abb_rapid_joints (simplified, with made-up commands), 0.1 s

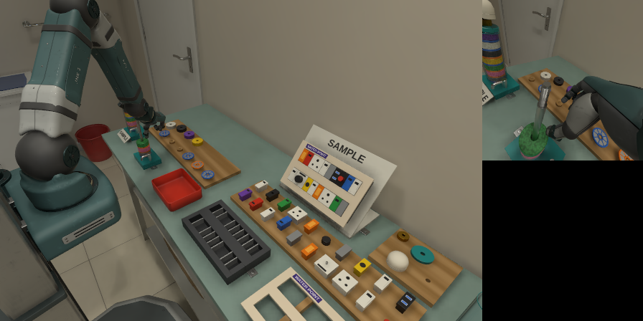R joints -36 37 122 -22 35, 476 343 120, -6 39 -92, 99 15 0, 38, tips 15 10 124, 15 83 125, 6 43 74. Torso joints 691. Base. Camera -14 -659 718, 58 58 -58, 70 -71 -1
MoveAbsJ [-36.1,36.9,122.2,-21.6,35.2], v10, fine, tool0;
g_MoveTo 38.2;
Set_thumb [14.7,10.2,124.3];
Set_index [14.6,83.3,125.3];
Set_middle [6.3,43.4,74.5];
Set_torso [690.8];
Set_base [0.0,0.0,0.0];

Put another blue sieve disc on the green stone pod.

MoveAbsJ [-36.4,41.8,111.6,-16.0,35.1], v500, fine, tool0;
g_MoveTo 38.6;
Set_thumb [14.8,9.9,124.3];
Set_index [14.6,83.6,125.3];
Set_middle [6.3,43.6,73.8];
